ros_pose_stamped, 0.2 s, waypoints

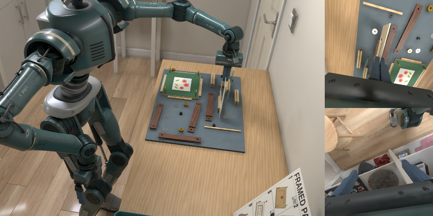R 222 -352 16, 0 -1 -100, 1 100 -1, 110. L 559 283 189, -1 0 -100, -98 -19 1, 1. Base. Camera 693 -1023 1003, -24 75 -61, 94 33 4
right_pose: {position: {x: 0.2223, y: -0.3524, z: 0.0158}, orientation: {x: -0.004, y: -1.000, z: 0.004, w: 0.000}}
right_gripper: {position: 0.1100}
left_pose: {position: {x: 0.5592, y: 0.2832, z: 0.1886}, orientation: {x: 0.772, y: -0.636, z: -0.002, w: 0.004}}
left_gripper: {position: 0.0009}
base: {forward: 0.0000, left: 0.0000, turn_left: 0.000}

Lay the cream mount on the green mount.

right_pose: {position: {x: 0.2225, y: -0.3523, z: 0.0158}, orientation: {x: -0.004, y: -1.000, z: 0.004, w: 0.000}}
left_pose: {position: {x: 0.5573, y: 0.2827, z: 0.2179}, orientation: {x: 0.772, y: -0.636, z: -0.003, w: 0.006}}
left_gripper: {position: 0.0000}
base: {forward: -0.0002, left: 0.0001, turn_left: 0.000}
